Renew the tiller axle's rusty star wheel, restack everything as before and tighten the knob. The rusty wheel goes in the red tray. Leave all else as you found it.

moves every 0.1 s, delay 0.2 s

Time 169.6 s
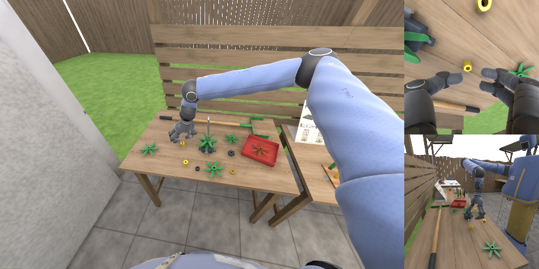C543 R467647400477594523409487462033t500471659i515527660m485527660e590537367 E501543

R500507502
hold
hold
R499499499
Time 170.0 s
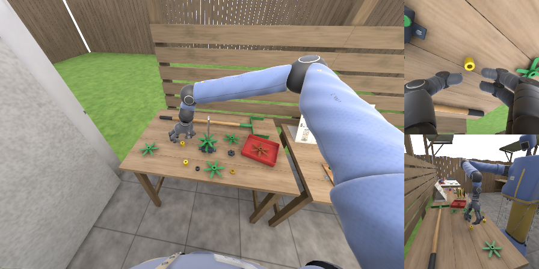C543 R465654405477594524407487464033t500471659i515527660m485527660e587542368 E501543

R499500499
R499506499
R500513499
R500518499500499501500
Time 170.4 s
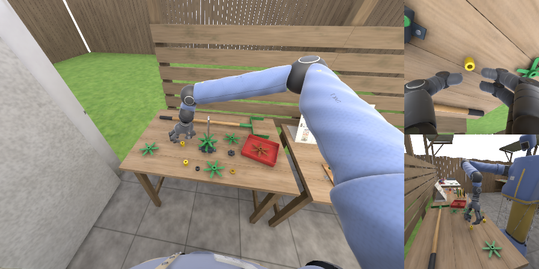C543 R465654405477594525407487464033t500471659i515527660m485527660e587542368 E501543

R500520499t500505500i500495500m500495500
R500515499
R499509499t500505500i500495500m500495500
R499503499t500503500i500495500m500495500e497501501
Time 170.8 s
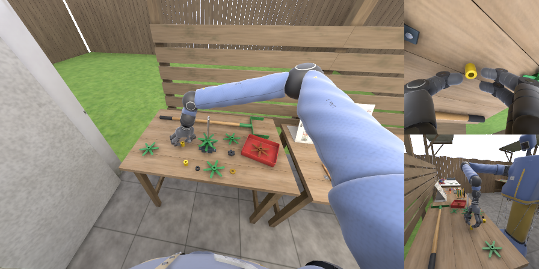C543 R466661405476594524408486463032t500472659i515527660m485527660e588548369 E501543

Rt500502500i500495500m500495500
Rt500502500i500495500m500495500
Rt500503500i500495500m500495500
Rt500504500i500495500m500495500
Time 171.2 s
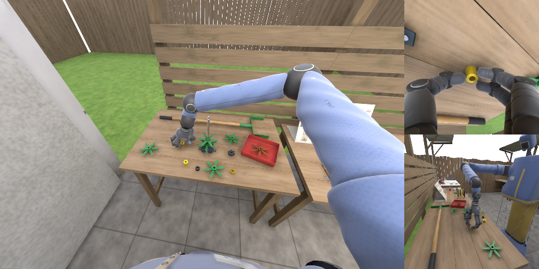C543 R466664405476594525408486464019t500477659i515519660m485519660e587548369 E501543

Rt500499500i500495500m500495500
Rt500502498i500498498m500498498
Rt500504497i500496497m500496497
Rt500508496i500496496m500495496
